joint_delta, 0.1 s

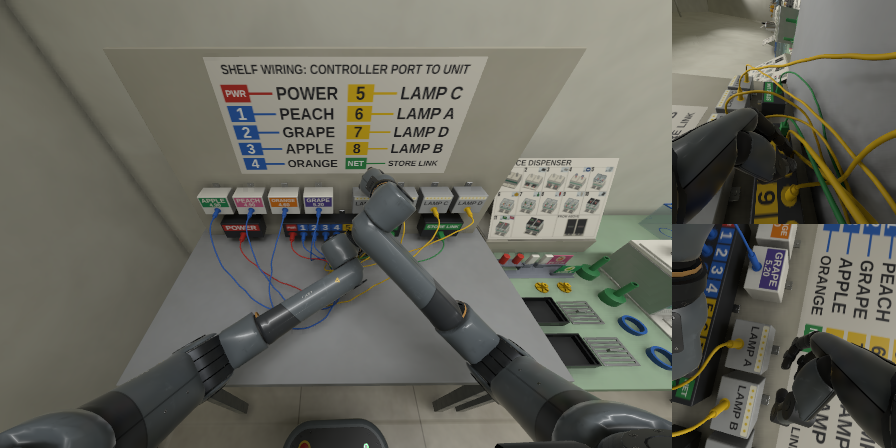R joints 25 20 -31 113 -19 -73 -17, 637 -152 257, 61 -61 -50, 74 66 11, 16, tips 17 24 107, 26 69 109, 6 44 75, -13 40 67. L joints 31 10 -52 83 6 -31 -24, 623 -133 64, 73 -5 -68, -11 97 -20, 0, tips 19 -37 124, 24 -55 125, 6 -44 70, -13 -41 62. Torso joints 704. Base. Camera 130 -2 622, 72 -2 -70, -3 -100 0

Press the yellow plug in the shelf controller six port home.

R501500501497501502500501t500500500i500500500m500500500r500500500 L505499501490504506498500t498499500i500502500m500500502r500500502 B500500500
